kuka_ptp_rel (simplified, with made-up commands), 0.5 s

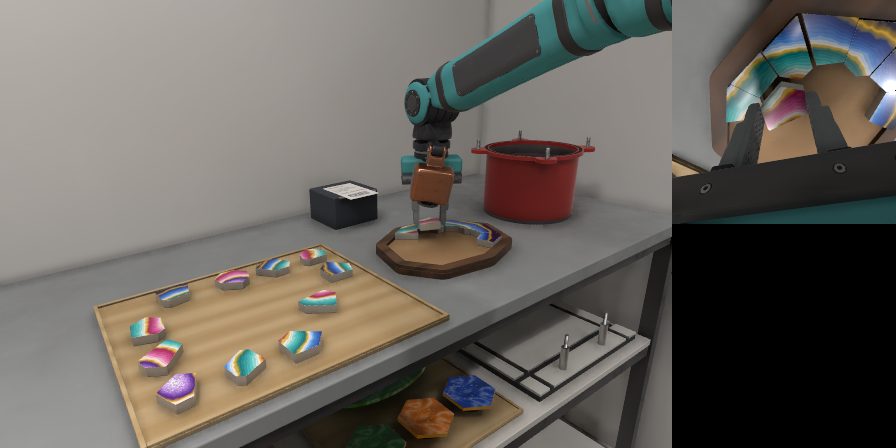R joints 14 -1 112 0 69 -151, 606 -133 54, 0 0 -100, -69 -73 0, 41. Camera 23 556 359, 74 -58 -33, -63 -78 -4

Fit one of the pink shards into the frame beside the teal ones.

PTP_REL {A1 -0.11, A2 0.14, A3 0.53, A4 0.00, A5 -0.67, A6 0.10}
GRIP(30.9)
